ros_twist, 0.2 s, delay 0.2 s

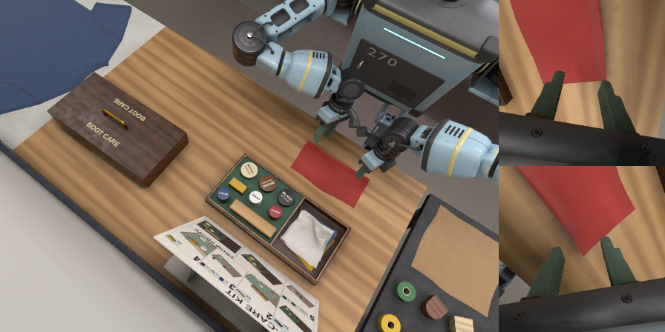R 325 -78 85, 31 2 -95, 88 -39 28, 44. L 361 95 91, 8 -1 -100, -92 39 -7, 42. Base. Camera 924 -26 969, -37 -19 -91, -56 82 6

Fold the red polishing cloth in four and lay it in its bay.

right_twist: {linear: {x: -0.005, y: 0.026, z: 0.000}, angular: {x: 0.24, y: -0.10, z: -0.61}}
right_gripper: {position: 0.044}
left_twist: {linear: {x: 0.055, y: -0.023, z: 0.003}, angular: {x: 0.01, y: 0.17, z: -0.66}}
left_gripper: {position: 0.048}
cmd_vel: {linear: {x: 0.000, y: 0.000}, angular: {z: 0.00}}
